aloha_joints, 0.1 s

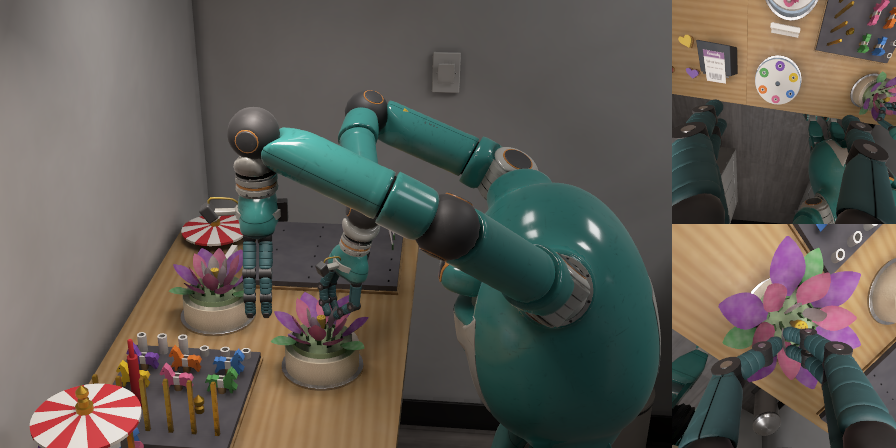R joints 119 43 -92 117 -88 76 -35, 395 -24 144, 26 -5 -96, 67 -71 22, 0, tips 0 -9 145, 12 7 147, -12 8 147. L joints 141 67 -109 52 -60 114 -79, 489 374 440, 0 1 -100, 0 -100 -1, 126, tips 0 75 145, 12 -74 147, -12 -74 147. Torso joints 475. Base. Camera 344 1600 1148, 2 -89 -45, -100 -2 -2
[2.455, 1.172, -1.907, 0.911, -1.039, 1.986, -1.376, 1.00, 0.000, 0.075, 0.145, 0.012, -0.074, 0.147, -0.012, -0.074, 0.147, 2.081, 0.744, -1.606, 2.050, -1.540, 1.319, -0.612, 0.00, 0.000, -0.009, 0.145, 0.012, 0.007, 0.147, -0.012, 0.008, 0.147, 0.475, 0.000, 0.000, 0.000]

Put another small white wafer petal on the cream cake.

[2.454, 1.172, -1.907, 0.910, -1.039, 1.986, -1.376, 1.00, 0.000, 0.075, 0.145, 0.012, -0.074, 0.147, -0.012, -0.074, 0.147, 2.075, 0.744, -1.608, 2.046, -1.538, 1.318, -0.618, 0.00, 0.000, -0.005, 0.143, 0.012, 0.003, 0.145, -0.012, 0.004, 0.145, 0.475, 0.000, 0.000, 0.000]
